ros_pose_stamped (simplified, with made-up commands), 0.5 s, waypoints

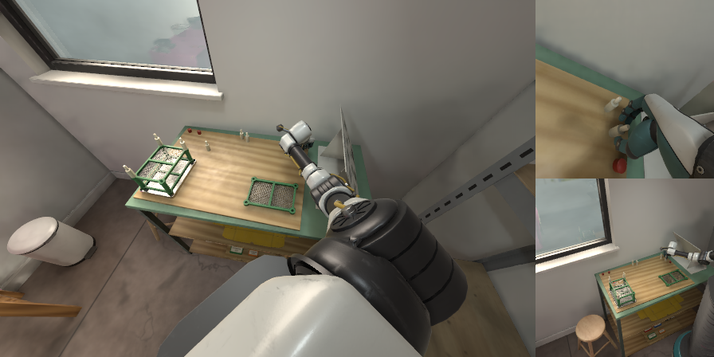R 468 -625 60, 0 0 -100, 37 -93 0, 29, tips 15 25 124, 24 69 125, 7 69 125, -10 41 66, -22 39 59. Base. Head -40 52. Camera 53 -55 705, 47 -40 -79, -64 -77 0
pose: {position: {x: 0.4678, y: -0.6247, z: 0.0598}, orientation: {x: -0.982, y: -0.188, z: 0.001, w: 0.002}}
gripper: {position: 0.0285}
thumb: {thumb_x: 0.0150, thumb_y: 0.0252, thumb_z: 0.1239}
index: {index_x: 0.0240, index_y: 0.0686, index_z: 0.1251}
middle: {middle_x: 0.0066, middle_y: 0.0689, middle_z: 0.1250}
ring: {ring_x: -0.0100, ring_y: 0.0406, ring_z: 0.0657}
little: {little_x: -0.0216, little_y: 0.0391, little_z: 0.0595}
base: {forward: 0.0000, left: 0.0000, turn_left: 0.000}
head: {pan: -0.699, tilt: 0.899}

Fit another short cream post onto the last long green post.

pose: {position: {x: 0.4676, y: -0.6238, z: 0.0420}, orientation: {x: -0.982, y: -0.188, z: 0.000, w: 0.001}}
gripper: {position: 0.0158}
thumb: {thumb_x: 0.0151, thumb_y: 0.0295, thumb_z: 0.1239}
index: {index_x: 0.0240, index_y: 0.0608, index_z: 0.1251}
middle: {middle_x: 0.0066, middle_y: 0.0595, middle_z: 0.1251}
ring: {ring_x: -0.0100, ring_y: 0.0405, ring_z: 0.0656}
little: {little_x: -0.0214, little_y: 0.0391, little_z: 0.0596}
base: {forward: -0.0001, left: 0.0000, turn_left: 0.000}
